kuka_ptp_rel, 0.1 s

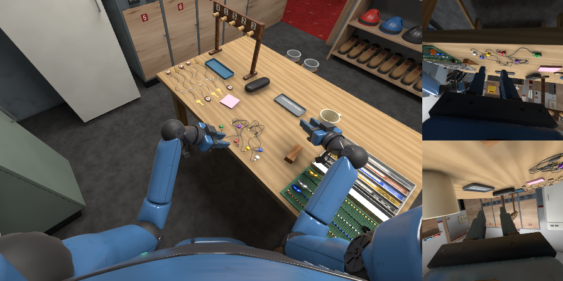R joints 37 4 114 47 -68 -44, 573 -394 114, 91 16 -37, -18 98 0, 33. L joints -16 9 116 40 -89 -41, 500 -53 98, 27 -74 -62, 94 34 0, 33. Torso joints 622. Camera 102 -1 686, 56 -1 -83, -1 -100 0

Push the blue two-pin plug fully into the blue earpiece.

END
